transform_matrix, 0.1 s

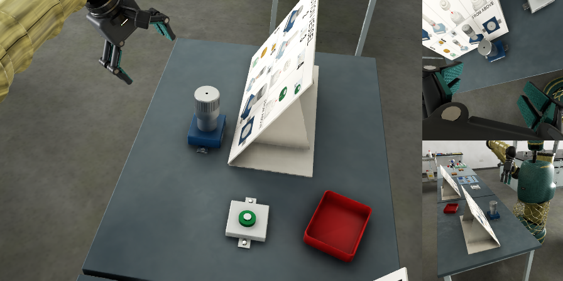R 727 189 249, 39 15 -91, -79 -45 -41, 112. Base. Camera 692 -586 794, 15 68 -72, 98 -22 0
matrix: 0.475 -0.790 0.389 0.727 -0.878 -0.453 0.153 0.189 0.055 -0.414 -0.909 0.249; gripper: 0.112
base: 0.000 0.000 0.000

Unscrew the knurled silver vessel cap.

matrix: 0.282 -0.919 0.276 0.773 -0.958 -0.257 0.125 0.189 -0.044 -0.300 -0.953 0.238
